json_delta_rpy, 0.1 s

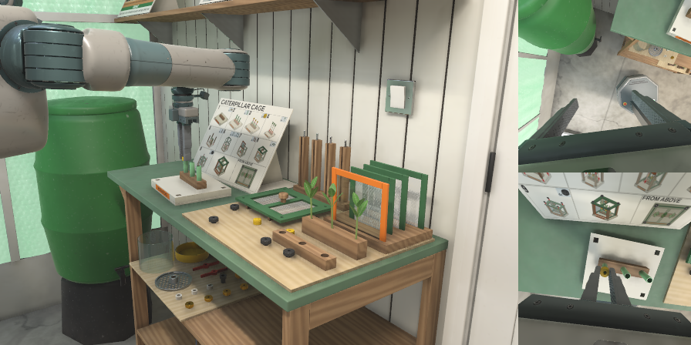R 654 -42 107, 0 0 -100, -43 -90 0, 21. L 396 420 338, 0 0 -100, 0 -100 0, 128. Base. Camera -484 -1012 456, 83 50 -26, 52 -86 0

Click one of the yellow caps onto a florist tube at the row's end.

{"right": {"position": {"x": 0.1, "y": 0.0, "z": -4.2}, "grip": 0.00}}
